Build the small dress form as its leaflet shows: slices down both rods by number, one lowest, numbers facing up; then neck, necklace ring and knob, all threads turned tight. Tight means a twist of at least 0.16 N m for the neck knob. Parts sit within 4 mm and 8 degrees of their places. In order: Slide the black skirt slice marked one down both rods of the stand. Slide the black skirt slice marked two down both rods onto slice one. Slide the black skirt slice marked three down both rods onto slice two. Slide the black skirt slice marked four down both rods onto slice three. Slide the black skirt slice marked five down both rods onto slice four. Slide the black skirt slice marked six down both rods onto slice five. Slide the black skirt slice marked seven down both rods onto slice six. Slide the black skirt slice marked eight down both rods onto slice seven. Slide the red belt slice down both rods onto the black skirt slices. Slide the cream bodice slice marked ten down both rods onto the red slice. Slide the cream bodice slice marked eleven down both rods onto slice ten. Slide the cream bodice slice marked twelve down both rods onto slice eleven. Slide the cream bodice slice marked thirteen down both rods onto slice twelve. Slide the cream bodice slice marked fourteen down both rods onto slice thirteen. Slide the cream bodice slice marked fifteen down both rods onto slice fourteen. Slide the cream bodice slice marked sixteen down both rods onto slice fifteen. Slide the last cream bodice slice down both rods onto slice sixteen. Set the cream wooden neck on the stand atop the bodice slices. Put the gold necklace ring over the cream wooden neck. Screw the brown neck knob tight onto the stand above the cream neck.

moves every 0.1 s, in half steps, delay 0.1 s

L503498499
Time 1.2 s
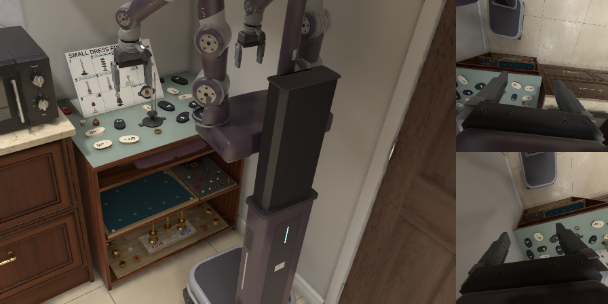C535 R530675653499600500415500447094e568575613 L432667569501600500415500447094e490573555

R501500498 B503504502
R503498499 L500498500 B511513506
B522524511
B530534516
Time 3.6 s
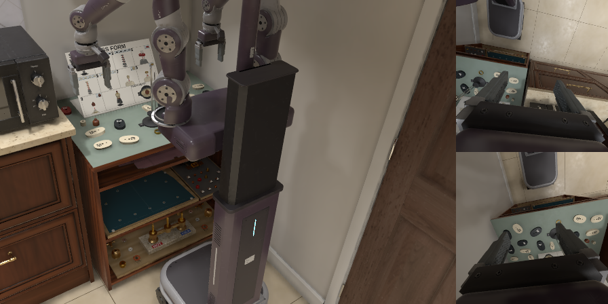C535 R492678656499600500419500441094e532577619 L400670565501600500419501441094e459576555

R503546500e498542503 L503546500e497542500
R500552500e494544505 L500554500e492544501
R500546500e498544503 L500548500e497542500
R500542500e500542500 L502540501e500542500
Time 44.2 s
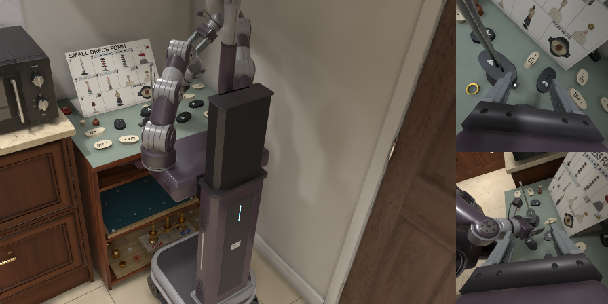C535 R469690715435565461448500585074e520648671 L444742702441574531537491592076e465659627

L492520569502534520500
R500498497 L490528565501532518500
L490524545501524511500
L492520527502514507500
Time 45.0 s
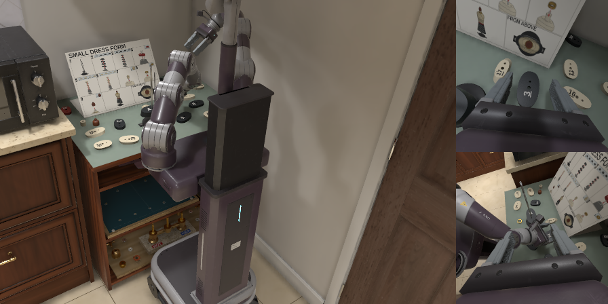C535 R469690715435565461448500585074e520648671 L442755720442565549564500577076e465673638

hold
L498496496500500500500
hold
hold
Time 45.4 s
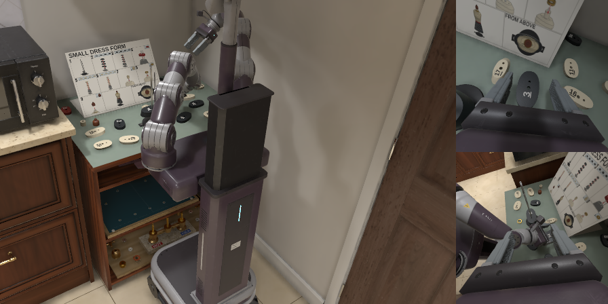C535 R469690715435565461448500585074e520648671 L442755721442565550565500576076e465674639

hold
hold
hold
R498498496 L498498496
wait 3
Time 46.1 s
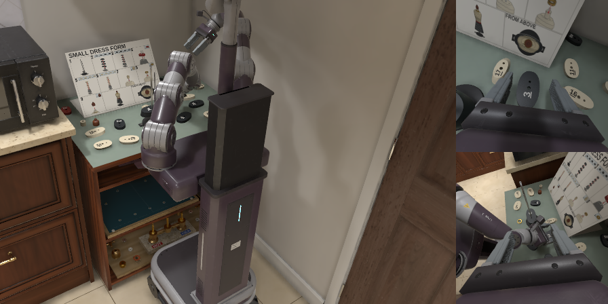C535 R468690715435565461448500585074e520648671 L441756721442565550565500576076e465674639

L496516499
L493534499500502500500
L490542500
L493540499
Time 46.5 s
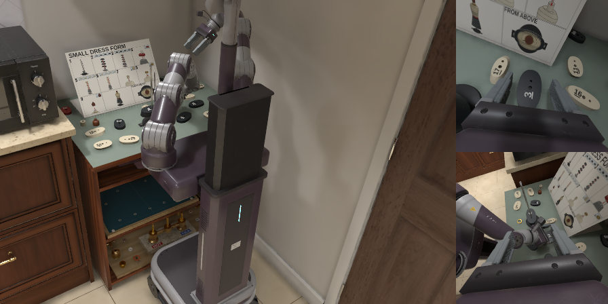C535 R468690715435565461448500585074e520648671 L440760721442565550565500576076e465676640

L496532499
L500522497
L500510497
hold
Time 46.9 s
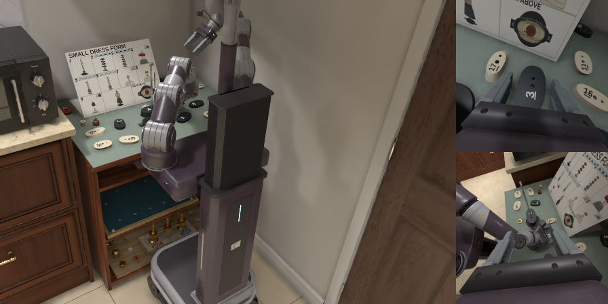C535 R468690715435565461448500585074e520648671 L440767721442565550566500576076e464681642

L500498497
L500496497502500501460
L501496498502500501460
L501498498500500500460
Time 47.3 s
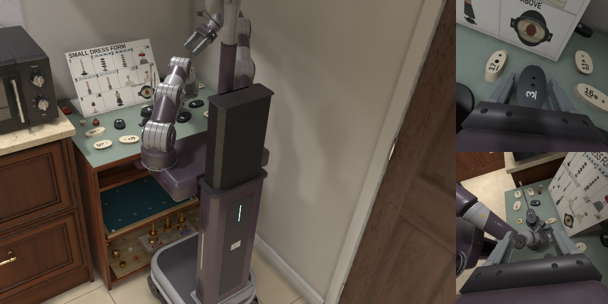C535 R468690715435565461448500585074e520648671 L439767721442564550566500575057e465681642

L500498497500500500490
L500498497500500500490
L500498497500500500490
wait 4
L500478497
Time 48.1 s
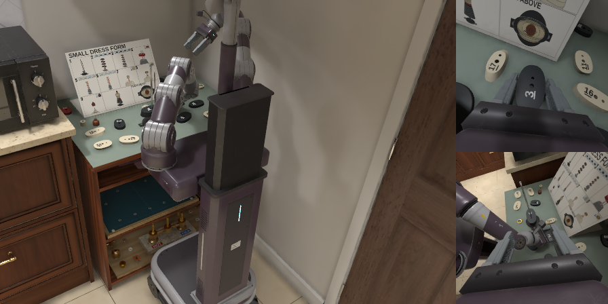C535 R468690715435565461448500585074e520648671 L440767721442564550566500575057e465681642

L498454499500502500500
L498430503503510500500
L494416508504520501500
L490406513504530501500
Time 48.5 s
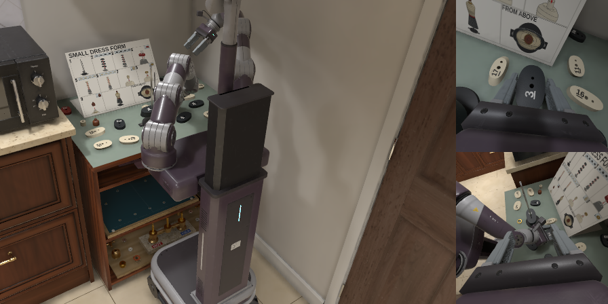C535 R468690715435565461448500585074e520648671 L440759722444564553568500573057e464675640

L489404514504534501500
L492406514506536502500
L493408509506538502500
L491412505506538502500
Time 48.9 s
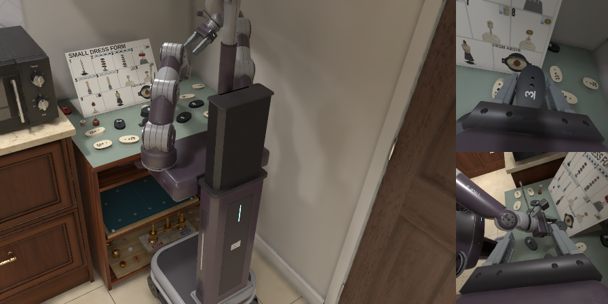C535 R468690715435565461448500585074e520648671 L438739725458561567584498555057e457662631

L490416503506538502500
L489418501506538502500
R499500494 L490422497506538502500
R497516490500496500500 L488424493506538502500
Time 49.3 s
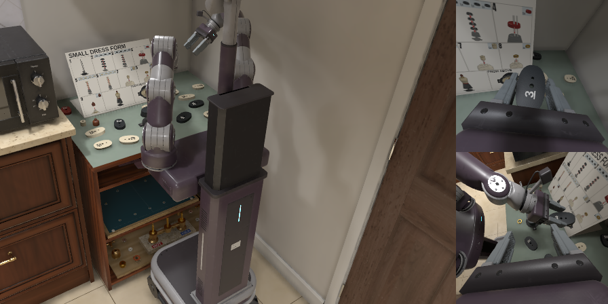C535 R468690715435565461448500585074e520648671 L436721726478558579596498529057e451652621

R497534485500488500500 L485428486504538501500
R495552481500482500500 L480436480502538501500
R494568478500478500500 L475446473499538502500
R494580472500474500500 L473454464498538503500
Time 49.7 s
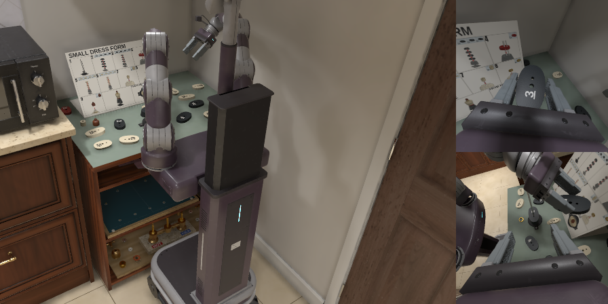C535 R468697712439565456441500581074e518649672 L433706724500555583600499501057e444646613

R493588467500472500500 L470458457498538503500
R496590466500470500500 L471464452498538503500
R496590466499470502500 L472472448496538502500
R496592466499472502500 L472476445496540502500
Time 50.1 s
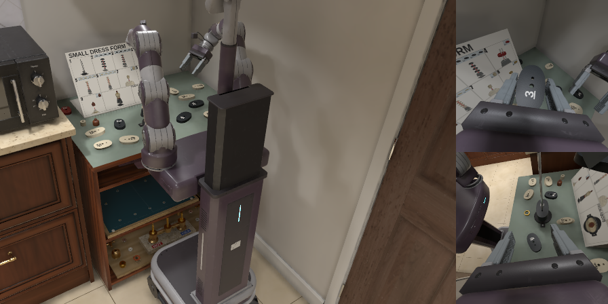C535 R466716707449565444426500567074e514655678 L427697716522557579596501473057e438644607

R497590468500474500500 L470478441496540502500
R498590470500474500500 L472480438496538502500
R499588472500476500500 L472484435495538504500
R500564480500486500500 L473486434495538504500
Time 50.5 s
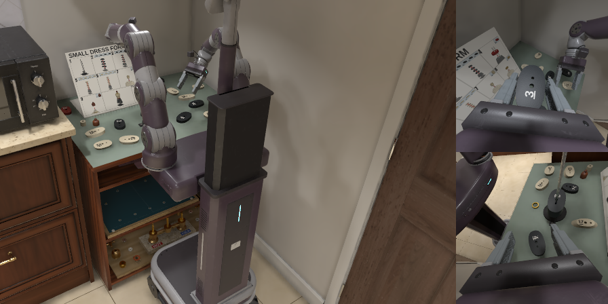C535 R465737700461564434414500551074e508663684 L421693703542559569585501447057e432644605

R500540490502494501500 L475486435494538501500
R501540493503496500500 L482490451496528502500
R501548493501496498500 L489494469497518500500
R501534496 L489496471497518500500
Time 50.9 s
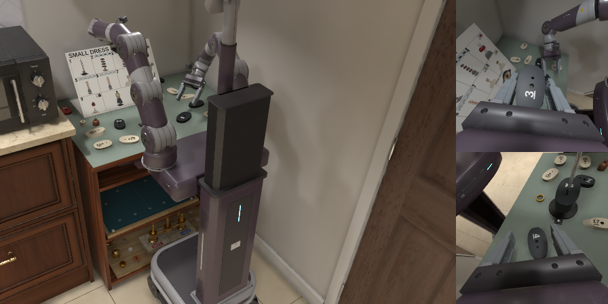C535 R465749698466564431410500544074e505670687 L416690690556562554569501427057e426646605

L485494463499520502500
L491494473499514502500
L497496488
hold
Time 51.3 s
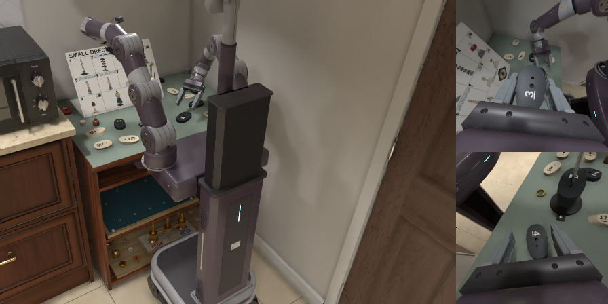C535 R465754697467564431410500543074e504672689 L413689684562563546559501419057e423647605

hold
hold
hold
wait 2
L503500500
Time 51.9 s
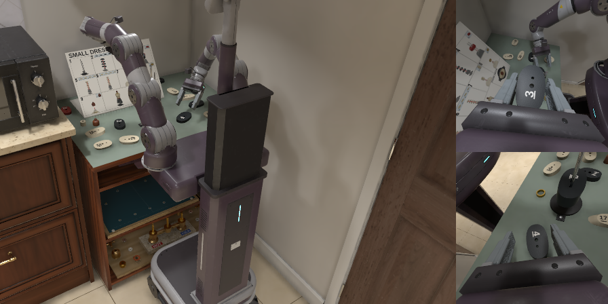C535 R465753697467564431410500543074e504672689 L413689684562564546559500419057e422648605

R503498500
hold
hold
hold
L522498497
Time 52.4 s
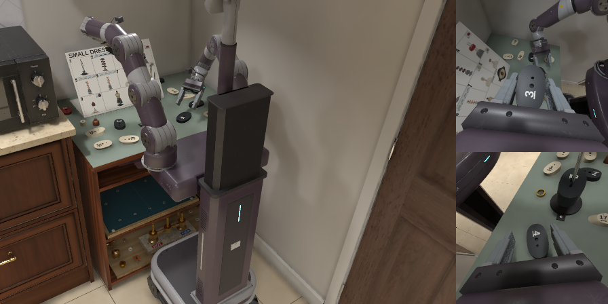C535 R465753698467564431410500543074e504672689 L414689684562564546559500419057e422648605

L545498497
L566502496
L574506496
L552508498
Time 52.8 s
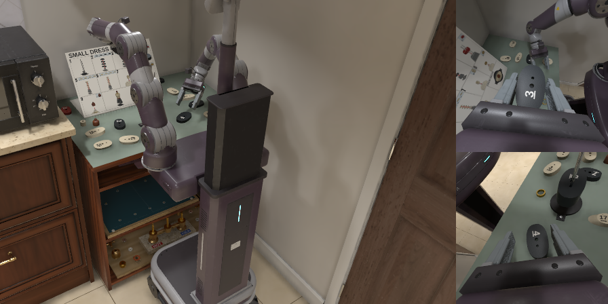C535 R465753698467564431410500543074e504672689 L422689684562563546559501419057e428644603

L525506497
R498500499 L512512497
L512518497
hold
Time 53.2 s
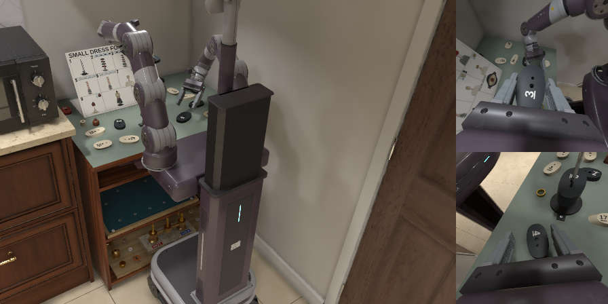C535 R465754698467564431410500543074e504672689 L430692684562564546559500419057e432643601

L502502497
hold
hold
hold
hold
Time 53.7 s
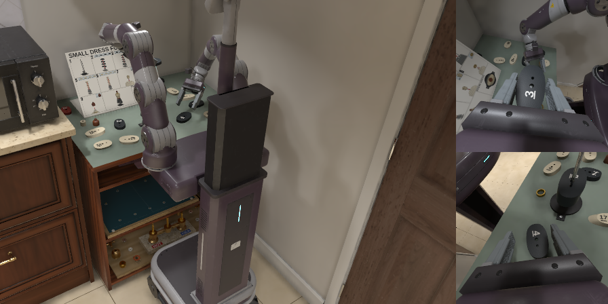C535 R465754698467564431410500543074e504672689 L431694684562564546559500419057e432642601

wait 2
L501498498
L504498498
L504502498
L501506498
L501510498
L500512497
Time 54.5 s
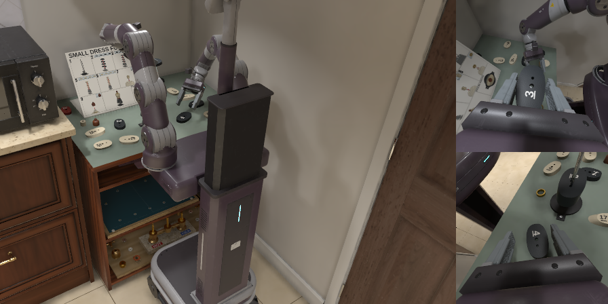C535 R465754698467564431410500543074e504672689 L431694684562564546559500419057e432643601

L500508497499500502500
hold
hold
hold
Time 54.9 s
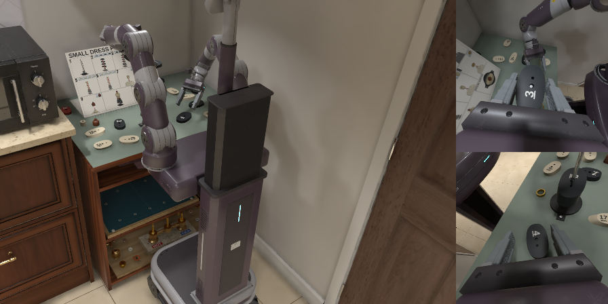C535 R465754698467564431410500543074e504672689 L431696684562564545559500419057e432643602

L501510498
L501524498
L500534497
L500540497
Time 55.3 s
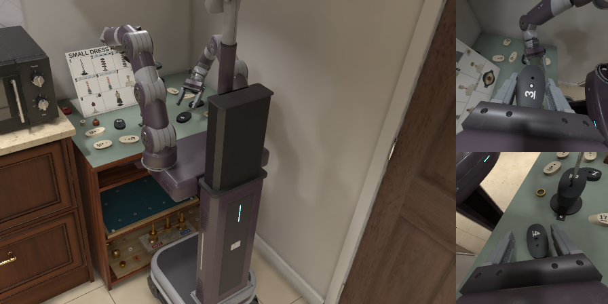C535 R465754698467564431410500543074e504672689 L431699685562564545559500419057e432643602

L500548497
L501560498
L501576498
L500592497
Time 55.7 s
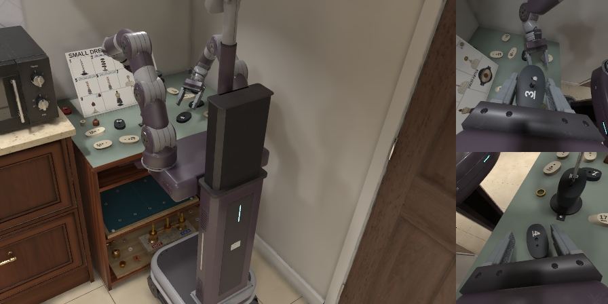C535 R465754698467564431410500543074e504672689 L431710685562564545559500419057e430645605

L500600497
L500600497
L500600497
L500598497
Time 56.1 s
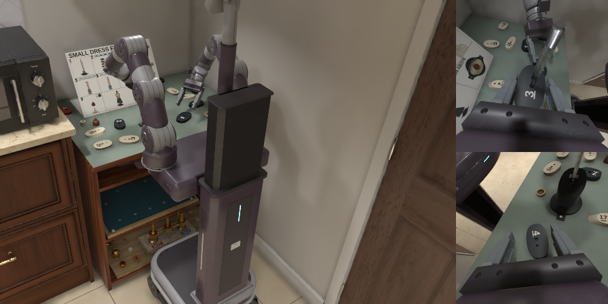C535 R465754698467564431410500543074e504672689 L431731684562564545559500419057e425652612

L498572499
L498542499
L501520498
L501510498500500500517
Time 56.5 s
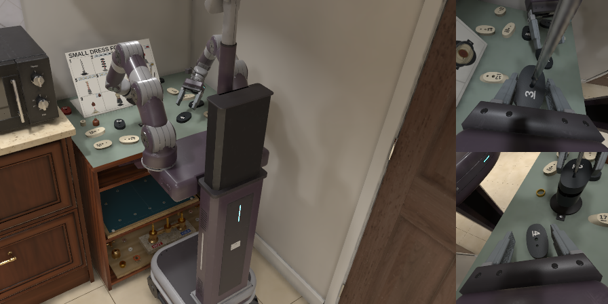C535 R465754698467564431410500543074e504672689 L431747684562564545559500419057e421659618

hold
hold
hold
hold
hold
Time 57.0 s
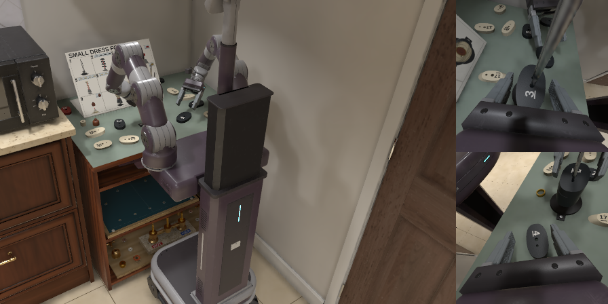C535 R465754698467564431410500543074e504672689 L431748684562564545559500419074e421660618

R495518494
R490538490
R489548489
R490546490
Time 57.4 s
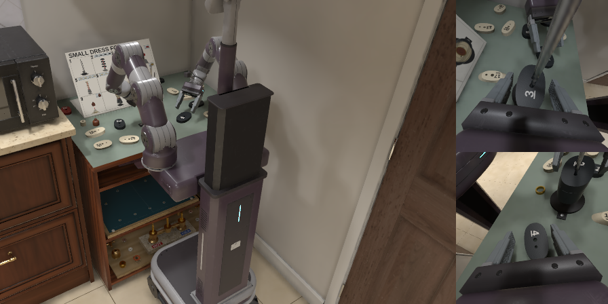C535 R464759697468564431410500543074e503675690 L431748684562564545559500419074e421660618

R496536492
R501524496
R501512498
hold
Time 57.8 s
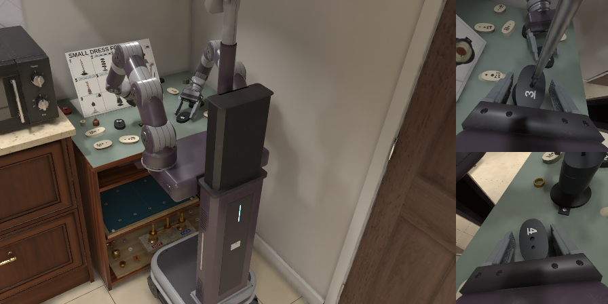C535 R463766696468564431410500543074e501680692 L431748684562564545559500419074e421660618

hold
R501498498500500500460
R501498498500500500460
R500498500500500500460
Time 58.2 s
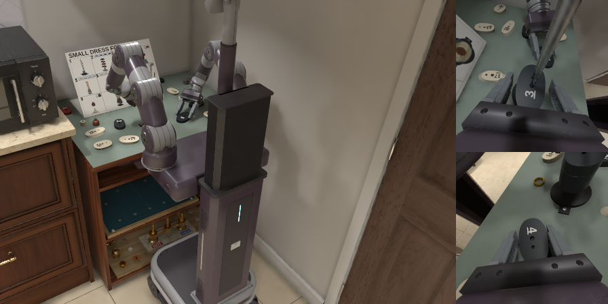C535 R463767696467564431410500543057e501680692 L431748684562564545559500419074e421660618

R498498499500500500490
R500498497500500500490
R501498498500500500490
R501498498
hold
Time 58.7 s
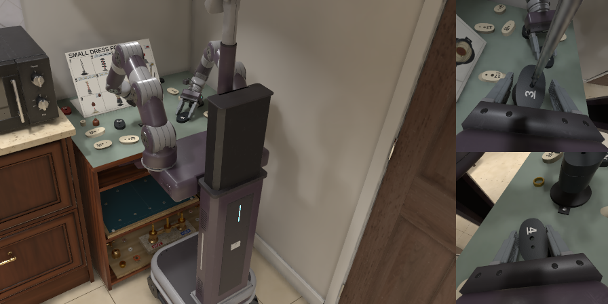C535 R463767696467564431410500543056e501680692 L431748684562564545559500419074e421660618

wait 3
R501478498 L489486489
R500454497 L474472478
R494430495500504500500 L465462463
R488414493500506500500 L462458448
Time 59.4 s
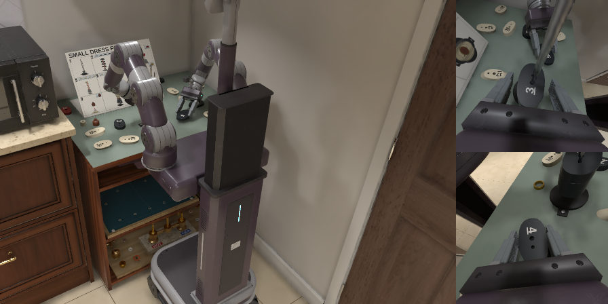C535 R463762696467564431410500543056e502677690 L429746682562564545559500419074e420658616

R479400491500510500500 L471462427
R473392489500514500500 L484472409
R471388485499516502500 L497480396
R469390484499516502500 L504486394
